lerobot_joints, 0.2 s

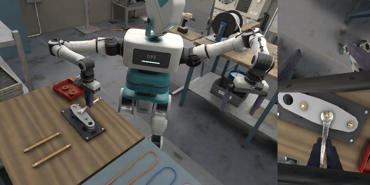R joints 74 78 -68 134 -88 96 83, 317 -306 69, 0 0 -100, -47 -88 0, 13. L joints -11 125 18 96 125 -91 15, 398 429 242, 0 0 -100, 0 -100 0, 128. Torso joints 365. Base. Camera 1155 -7 845, -79 -3 -61, -11 99 9
{"right_j1.pos": 73.8, "right_j2.pos": 78.0, "right_j3.pos": -68.5, "right_j4.pos": 133.9, "right_j5.pos": -88.5, "right_j6.pos": 96.3, "right_j7.pos": 83.4, "right_grip.pos": 10, "left_j1.pos": -11.3, "left_j2.pos": 125.1, "left_j3.pos": 18.4, "left_j4.pos": 95.7, "left_j5.pos": 124.5, "left_j6.pos": -90.6, "left_j7.pos": 15.2, "left_grip.pos": 100, "t1.pos": 365.1, "forward.pos": 0.0, "left.pos": 0.0, "turn_left.pos": 0.0}

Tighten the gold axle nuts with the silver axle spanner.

{"right_j1.pos": 76.0, "right_j2.pos": 75.5, "right_j3.pos": -71.1, "right_j4.pos": 133.1, "right_j5.pos": -88.9, "right_j6.pos": 96.2, "right_j7.pos": 93.2, "right_grip.pos": 0, "left_j1.pos": -11.5, "left_j2.pos": 125.0, "left_j3.pos": 18.4, "left_j4.pos": 95.7, "left_j5.pos": 124.4, "left_j6.pos": -90.4, "left_j7.pos": 15.2, "left_grip.pos": 100, "t1.pos": 366.5, "forward.pos": 0.1, "left.pos": 0.1, "turn_left.pos": 0.0}
